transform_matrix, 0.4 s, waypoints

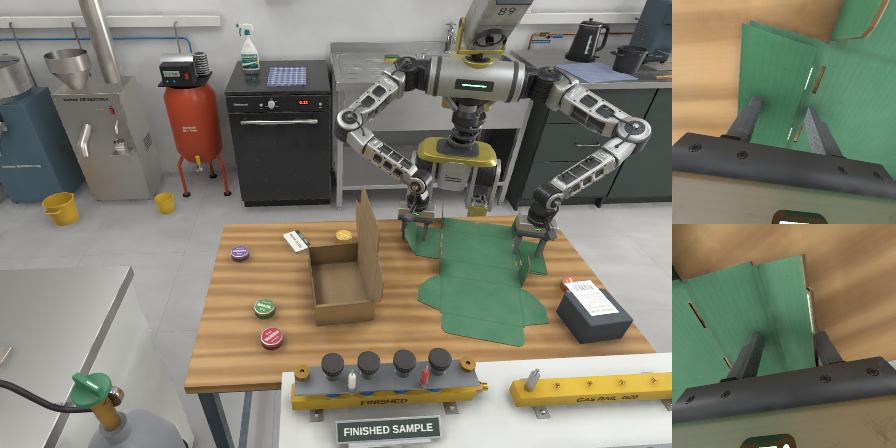R 392 -118 14, 0 3 -100, 0 -100 -3, 56. L 394 234 18, 0 -1 -100, 0 -100 1, 56. Base. Camera 1501 -130 883, -78 -18 -61, -23 97 1
right matrix: 1.000 -0.003 -0.001 0.392 -0.003 -1.000 0.030 -0.118 -0.001 -0.030 -1.000 0.014; gripper: 0.056
left matrix: 1.000 0.003 0.004 0.394 0.003 -1.000 -0.013 0.234 0.004 0.013 -1.000 0.018; gripper: 0.056
base: 0.000 0.000 0.000

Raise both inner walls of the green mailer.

right matrix: 1.000 -0.003 0.002 0.393 -0.003 -0.996 -0.091 -0.107 0.002 0.091 -0.996 0.037; gripper: 0.055
left matrix: 1.000 0.000 0.003 0.393 0.000 -0.996 0.093 0.219 0.003 -0.093 -0.996 0.037; gripper: 0.055
